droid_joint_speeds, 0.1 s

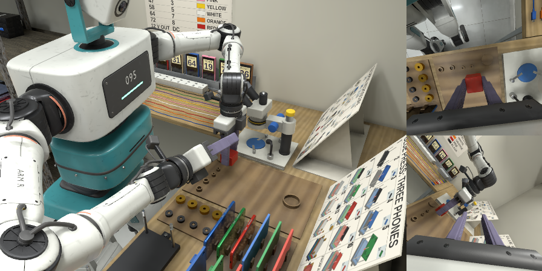R joints 88 50 -118 135 -52 -23 -104, 374 52 1031, 35 93 -13, 67 -15 73, 44. L joints 85 53 -97 128 81 -83 63, 347 193 875, 0 0 -100, 21 98 0, 43. Torso joints 365. Base. Camera 551 -603 1503, -29 78 -55, 94 33 -2

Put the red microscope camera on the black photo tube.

[0.00, 0.00, 0.00, 0.00, 0.00, 0.00, 0.00, 0.66, 0.39, 0.42, 0.34, -0.02, 0.54, -0.38, -0.48, 0.77, 0.000, 0.000, 0.000, 0.00]
